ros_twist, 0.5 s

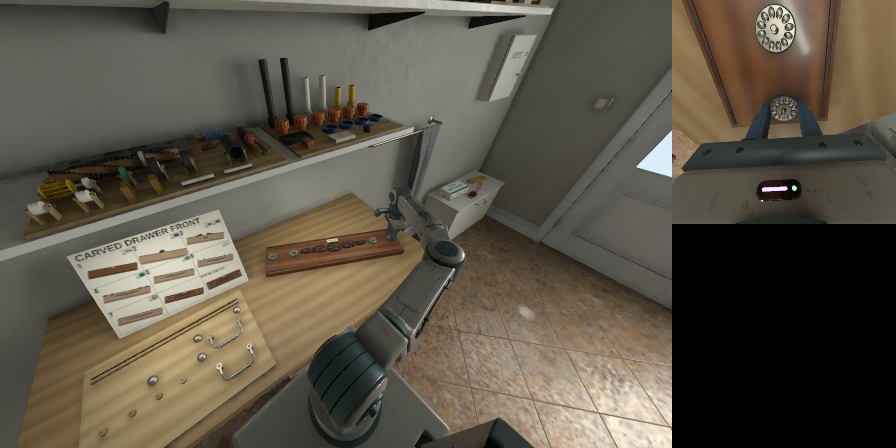R 362 -590 39, 0 0 -100, 87 -50 0, 36. Base. Camera -15 94 770, 55 -50 -67, -67 -74 0

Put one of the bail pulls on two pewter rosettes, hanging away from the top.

twist: {linear: {x: -0.001, y: -0.001, z: 0.016}, angular: {x: 0.00, y: 0.00, z: 0.00}}
gripper: {position: 0.046}
cmd_vel: {linear: {x: 0.000, y: 0.000}, angular: {z: 0.000}}
